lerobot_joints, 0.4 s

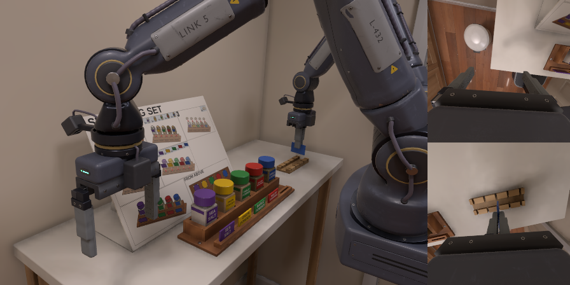R joints -14 30 -35 114 -5 35 1, 399 -302 85, 0 0 -100, -23 -97 0, 3. L joints 8 27 -42 87 4 57 -46, 397 514 158, 0 0 -100, 0 -100 0, 110. Torso joints 576. Base. Camera 59 808 427, 51 -81 -29, -84 -54 3
{"right_j1.pos": -14.0, "right_j2.pos": 30.1, "right_j3.pos": -34.8, "right_j4.pos": 114.2, "right_j5.pos": -4.7, "right_j6.pos": 34.6, "right_j7.pos": 0.7, "right_grip.pos": 3, "left_j1.pos": 8.2, "left_j2.pos": 27.5, "left_j3.pos": -41.7, "left_j4.pos": 87.2, "left_j5.pos": 4.3, "left_j6.pos": 57.2, "left_j7.pos": -46.1, "left_grip.pos": 100, "t1.pos": 575.9, "forward.pos": 0.0, "left.pos": 0.0, "turn_left.pos": 0.0}

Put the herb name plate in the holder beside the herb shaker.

{"right_j1.pos": -37.4, "right_j2.pos": 35.4, "right_j3.pos": -44.2, "right_j4.pos": 121.4, "right_j5.pos": 7.5, "right_j6.pos": 31.3, "right_j7.pos": 37.6, "right_grip.pos": 0, "left_j1.pos": 8.3, "left_j2.pos": 27.5, "left_j3.pos": -41.6, "left_j4.pos": 87.2, "left_j5.pos": 4.3, "left_j6.pos": 57.2, "left_j7.pos": -46.1, "left_grip.pos": 100, "t1.pos": 576.0, "forward.pos": 0.2, "left.pos": -0.1, "turn_left.pos": 0.0}
